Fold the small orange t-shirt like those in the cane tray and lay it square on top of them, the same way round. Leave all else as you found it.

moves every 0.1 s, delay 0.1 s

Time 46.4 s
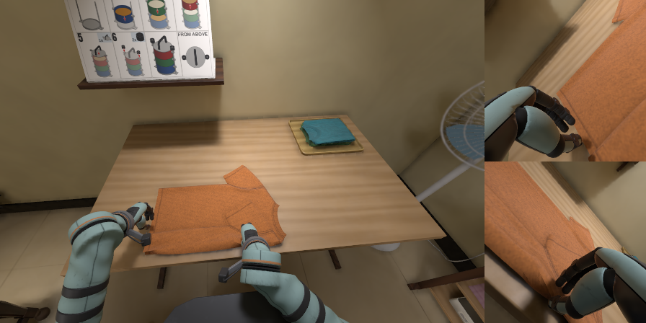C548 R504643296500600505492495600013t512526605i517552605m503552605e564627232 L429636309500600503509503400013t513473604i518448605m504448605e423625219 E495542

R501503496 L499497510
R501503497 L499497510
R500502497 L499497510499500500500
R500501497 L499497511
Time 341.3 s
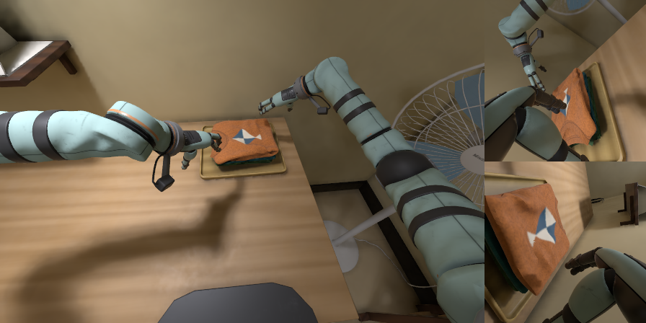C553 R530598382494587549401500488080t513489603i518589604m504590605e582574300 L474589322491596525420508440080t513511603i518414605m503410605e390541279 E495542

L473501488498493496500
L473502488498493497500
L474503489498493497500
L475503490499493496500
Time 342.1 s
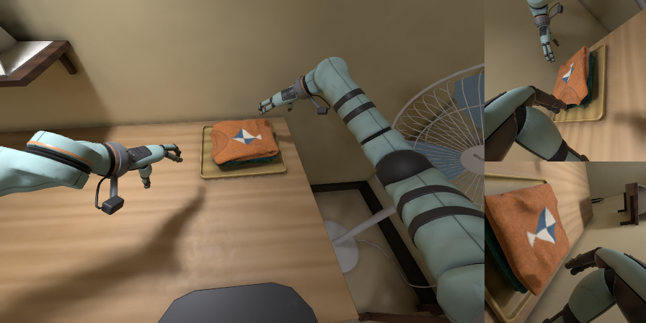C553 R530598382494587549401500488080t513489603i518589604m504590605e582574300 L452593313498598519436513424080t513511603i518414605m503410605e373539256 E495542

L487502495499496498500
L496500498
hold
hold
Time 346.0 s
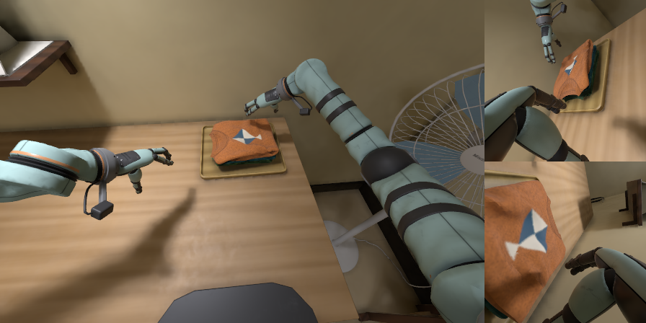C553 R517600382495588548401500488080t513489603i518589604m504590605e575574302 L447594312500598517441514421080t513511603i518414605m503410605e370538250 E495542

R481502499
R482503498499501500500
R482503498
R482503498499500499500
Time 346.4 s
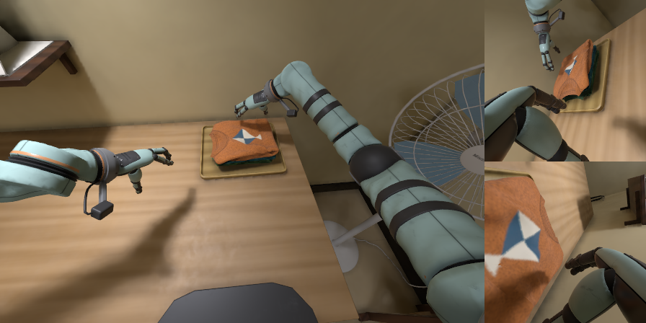C553 R509602382496589546401500490080t513489603i518589604m504590605e569574303 L447594312500598517441514421080t513511603i518414605m503410605e370538250 E495542

R482504498499500498500
R483505498
R486505498499501499500
R490506498499501499500
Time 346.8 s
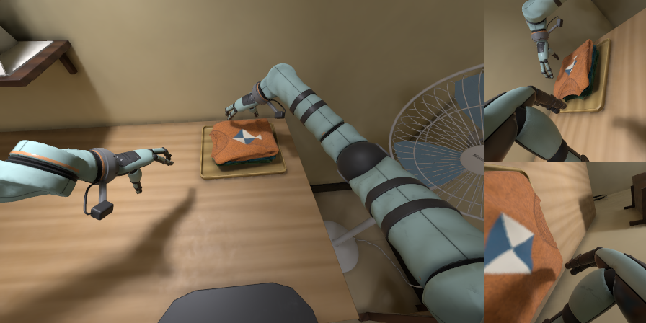C553 R501604381497589545401502490080t513489603i518589604m504590605e563573304 L447594312500598517441514421080t513511603i518414605m503410605e371538250 E495542

R494506498500501499500
R496506498
R499507499500500500500
R501508499
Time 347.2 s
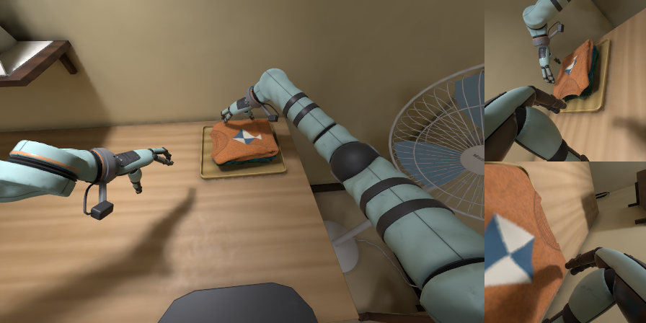C553 R498608381499590544400503491080t513489603i518589604m504590605e559573305 L447594312500598517441514421080t513511603i518414605m503410605e371538250 E495542

R501509498
R500509498
R500508498
R501506499
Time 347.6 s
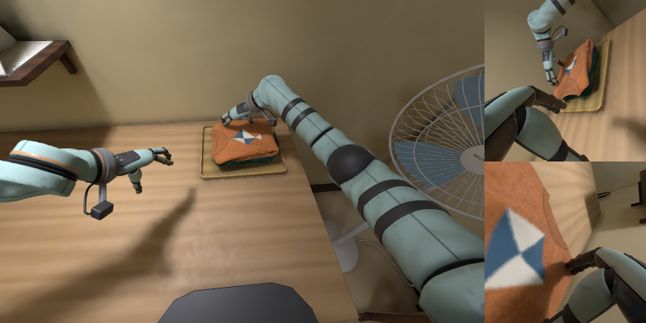C553 R498613381499590544400503491080t513489603i518589604m504590605e558575304 L447594312500598517441514421080t513511603i518414605m503410605e371538250 E495542

R501503499
R501501498
hold
hold
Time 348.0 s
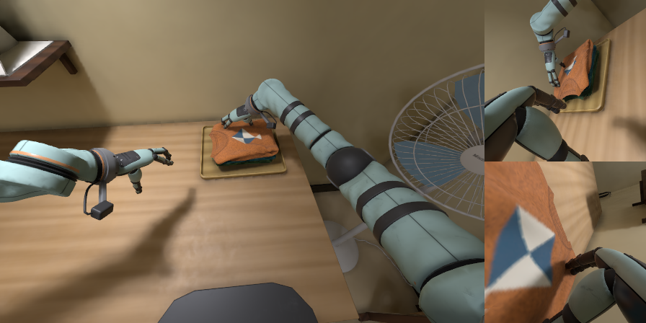C553 R498615381499590544400503491080t513489603i518589604m504590605e558576303 L447594312500598517441514421080t513511603i518414605m503410605e371538250 E495542

hold
R501499499
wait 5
R502499499
hold
hold
hold
hold
R502492498i500500499
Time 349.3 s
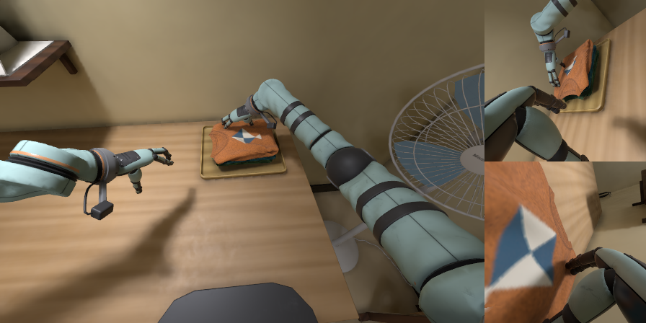C553 R498615381499590544400503491080t513489603i518589604m504590605e558576304 L447594312500598517441514421080t513511603i518414605m503410605e371538250 E495542

R502486498
R501485498i501500500
R501485498i500500501
R501484498i500500501
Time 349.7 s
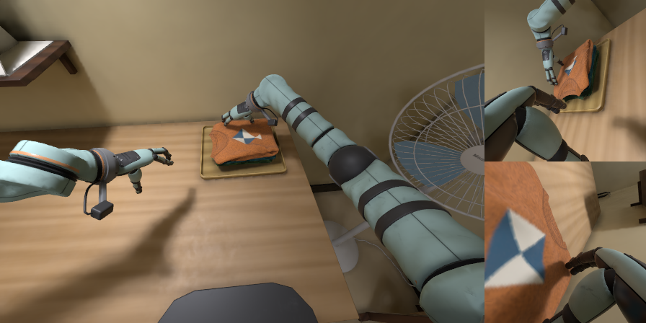C553 R498611381499590544400503491080t513489603i518589603m504590605e559575304 L447594312500598517441514421080t513511603i518414605m503410605e371538250 E495542

R502485498
R504485497499502501500
R507484495498504501500
R510484493498505501500
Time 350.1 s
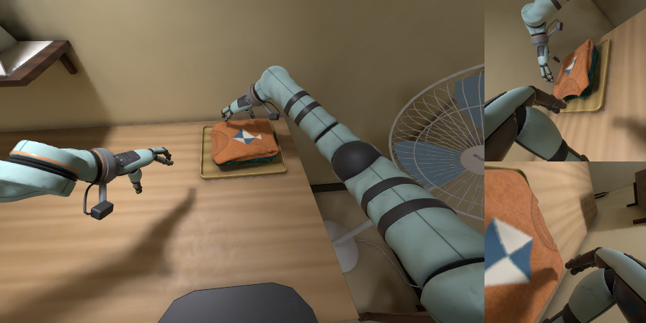C553 R499605381499590544400503492080t513489603i518589604m504590605e560573305 L447594312500598517441514421080t513511603i518414605m503410605e371538250 E495542

R513485491499504502500
R515486489499504502500
R516487489498505502500
R516489488497507502500
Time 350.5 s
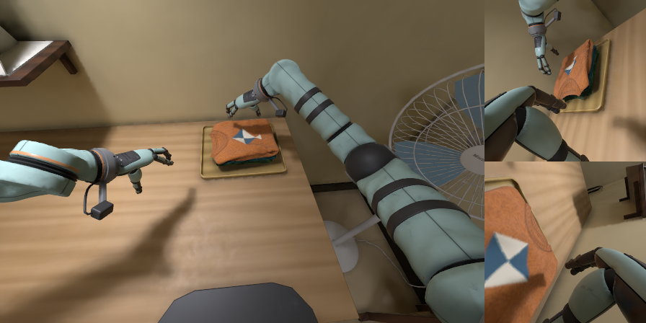C553 R504599377500591542400501499080t513489603i518589604m504590605e568573304 L447594312500598517441514421080t513511603i518414605m503410605e371538250 E495542

R516490488497508502500
R517491486496508502500
R519492484496509502500
R520493483496509502500
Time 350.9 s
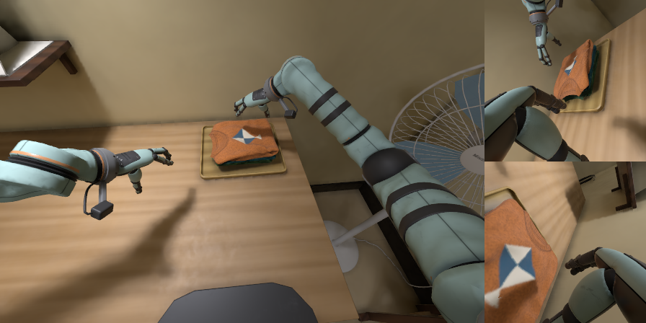C553 R511595372502593537401498511080t513489603i518589604m504590605e577574302 L447594312500598517441514421080t513511603i518414605m503410605e370538250 E495542

R520494483496508502500
R513496489498505501500
hold
R500499499
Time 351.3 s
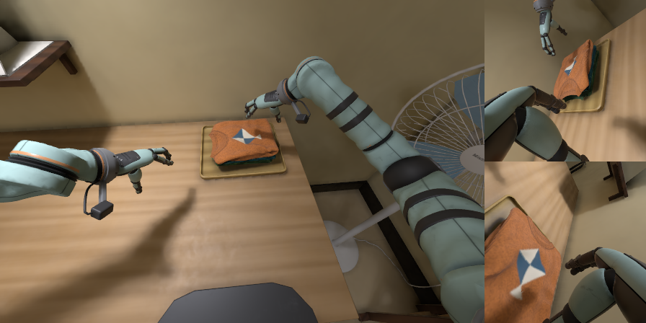C553 R518593366504594533403496522080t513489603i518589604m504590605e586575298 L447594312500598517441514421080t513511603i518414605m503410605e370538250 E495542

hold
hold
hold
B497500500
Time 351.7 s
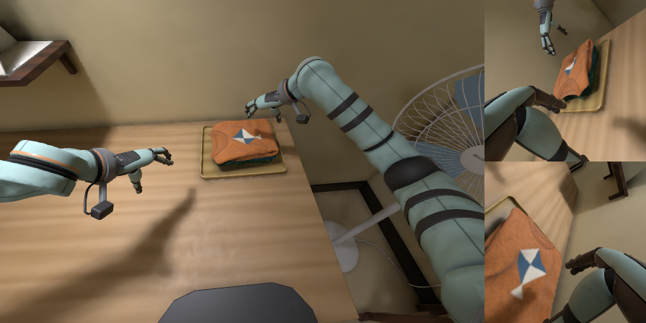C553 R518593366504594533403496522080t513489603i518589604m504590605e586575298 L447594312500598517441514421080t513511603i518414605m503410605e370538250 E495542

B487500500
R501497497500500500500 B473500500
R501495494 B460500500
L501495493 B450500500
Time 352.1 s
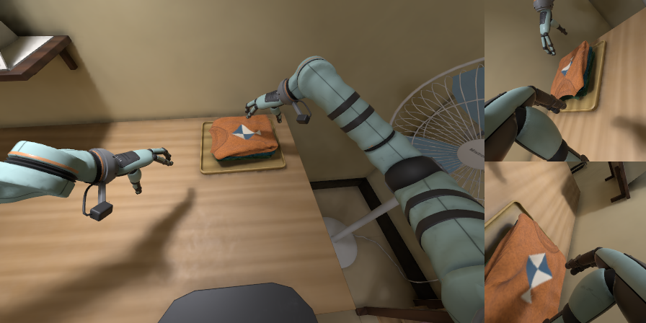C553 R518593364504595532403497522080t513489603i518589604m504590605e587574297 L447594310500599517441514421080t513511603i518414605m503410605e370538249 E495542

B443500500
B440500500
B440500500
B444500500
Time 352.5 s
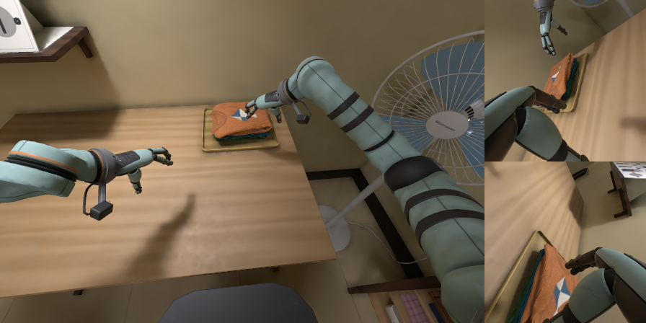C553 R518593366504594533403496522080t513489603i518589604m504590605e586575302 L447594312500598518441514421080t513511603i518414605m503410605e370538253 E495542

B451500500
B461500500
B473500500
B487500500
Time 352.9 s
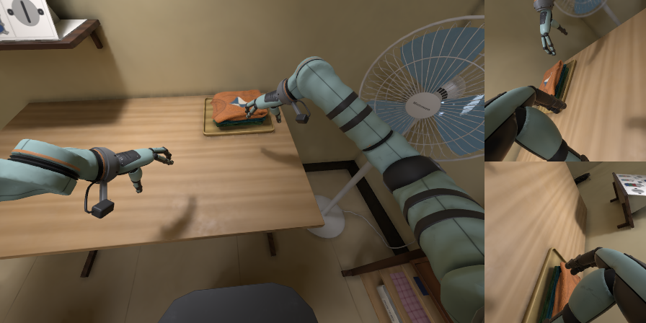C552 R518593367504594533403496522080t513489603i518589604m504590605e586575302 L447594313500598518441514421080t513511603i518414605m503410605e370539253 E495542

hold
hold
hold
hold
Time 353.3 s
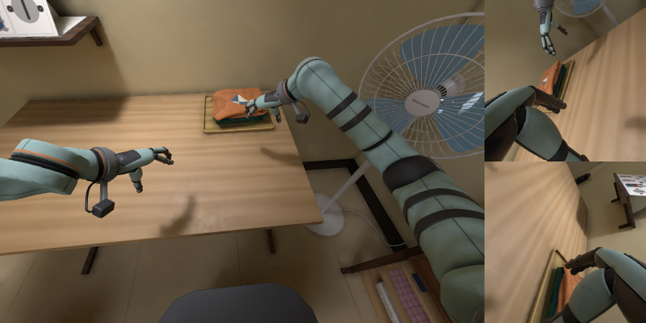C553 R518594366504595532403497522080t513489603i518589604m504590605e586575297 L447595312500599517441514421080t513511603i518414605m503410605e371538249 E495542

hold
hold
hold
hold
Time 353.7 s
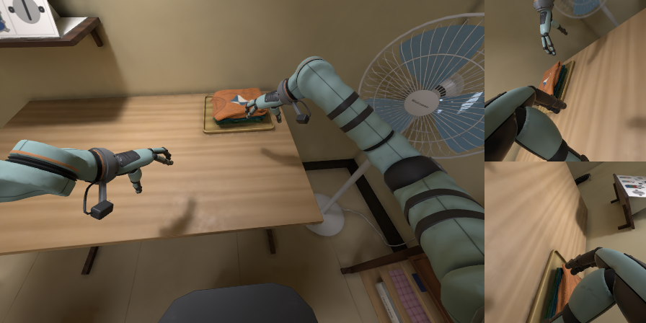C553 R518593366504594533403496522080t513489603i518589604m504590605e586575299 L447594312500598518441514421080t513511603i518414605m503410605e370538250 E495542

hold
hold
hold
hold
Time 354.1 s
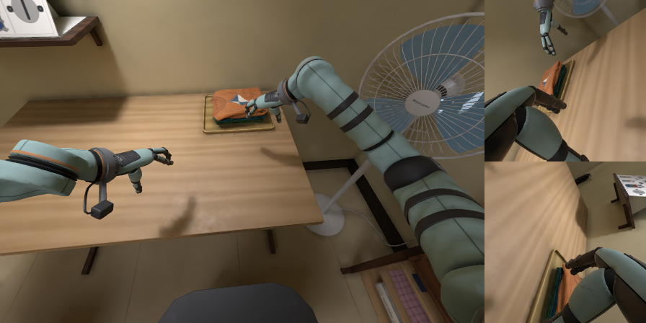C553 R518593366504594533403497522080t513489603i518589604m504590605e586575298 L447594312500598517441514421080t513511603i518414605m503410605e370538250 E495542

hold
hold
hold
hold
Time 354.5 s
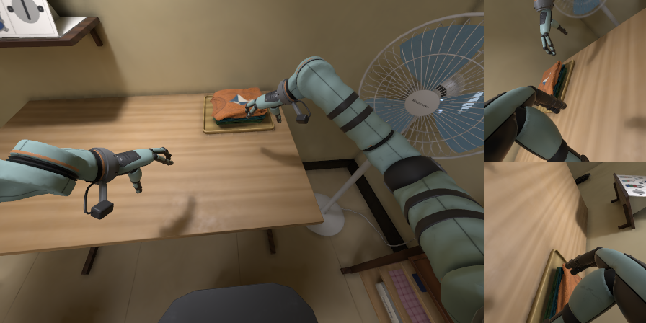C553 R518593366504594533403497522080t513489603i518589604m504590605e586575298 L447594312500598517441514421080t513511603i518414605m503410605e370538250 E495542

hold
hold
hold
hold
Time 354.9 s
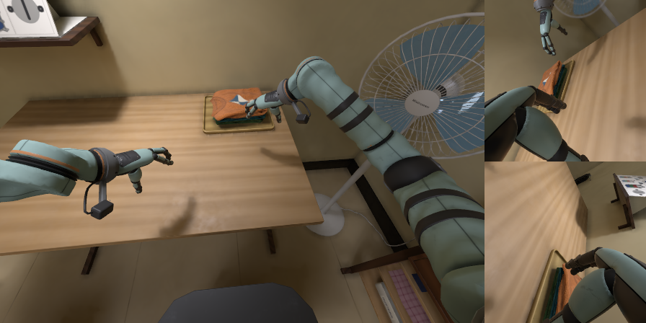C553 R518593366504594533403496522080t513489603i518589604m504590605e586575298 L447594312500598517441514421080t513511603i518414605m503410605e370538250 E495542

done
